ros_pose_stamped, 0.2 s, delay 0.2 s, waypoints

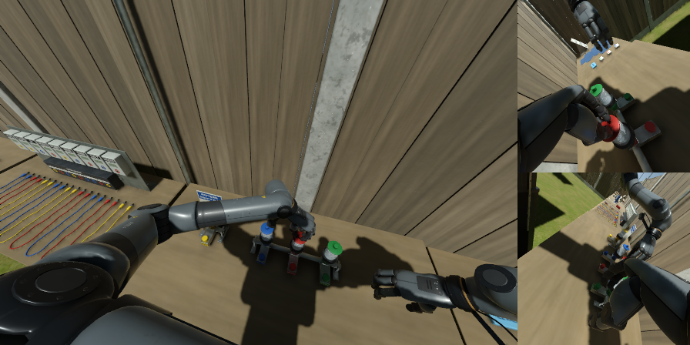R 339 -301 236, 1 0 -100, 17 99 0, 62, tips 16 7 124, 27 86 125, 6 86 124, -16 86 121. L 473 -35 196, 0 -1 -100, -2 100 -1, 9, tips 17 -34 124, 25 -58 125, 6 -61 126, -13 -51 121. Base. Camera 129 24 814, 70 21 -68, 29 -96 0
right_pose: {position: {x: 0.3391, y: -0.3010, z: 0.2361}, orientation: {x: 0.084, y: 0.996, z: 0.002, w: 0.004}}
right_gripper: {position: 0.0621}
right_thumb: {thumb_x: 0.0162, thumb_y: 0.0073, thumb_z: 0.1238}
right_index: {index_x: 0.0271, index_y: 0.0858, index_z: 0.1247}
right_middle: {middle_x: 0.0056, middle_y: 0.0860, middle_z: 0.1245}
right_ring: {ring_x: -0.0160, ring_y: 0.0856, ring_z: 0.1213}
left_pose: {position: {x: 0.4727, y: -0.0347, z: 0.1956}, orientation: {x: 0.008, y: -1.000, z: 0.005, w: 0.002}}
left_gripper: {position: 0.0090}
left_thumb: {thumb_x: 0.0168, thumb_y: -0.0343, thumb_z: 0.1241}
left_index: {index_x: 0.0245, index_y: -0.0584, index_z: 0.1246}
left_middle: {middle_x: 0.0056, middle_y: -0.0613, middle_z: 0.1256}
left_ring: {ring_x: -0.0130, ring_y: -0.0514, ring_z: 0.1211}
base: {forward: 0.0000, left: 0.0000, turn_left: 0.000}

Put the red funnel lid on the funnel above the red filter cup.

right_pose: {position: {x: 0.3399, y: -0.3013, z: 0.2362}, orientation: {x: 0.084, y: 0.996, z: 0.001, w: 0.004}}
right_gripper: {position: 0.0629}
right_thumb: {thumb_x: 0.0163, thumb_y: 0.0072, thumb_z: 0.1238}
right_index: {index_x: 0.0269, index_y: 0.0857, index_z: 0.1247}
right_middle: {middle_x: 0.0056, middle_y: 0.0869, middle_z: 0.1244}
right_ring: {ring_x: -0.0162, ring_y: 0.0858, ring_z: 0.1213}
left_pose: {position: {x: 0.4728, y: -0.0347, z: 0.1960}, orientation: {x: -0.004, y: -1.000, z: 0.004, w: 0.002}}
left_gripper: {position: 0.0205}
left_thumb: {thumb_x: 0.0168, thumb_y: -0.0270, thumb_z: 0.1241}
left_index: {index_x: 0.0251, index_y: -0.0665, index_z: 0.1246}
left_middle: {middle_x: 0.0056, middle_y: -0.0691, middle_z: 0.1251}
left_ring: {ring_x: -0.0136, ring_y: -0.0602, ring_z: 0.1210}
base: {forward: -0.0001, left: 0.0000, turn_left: 0.001}
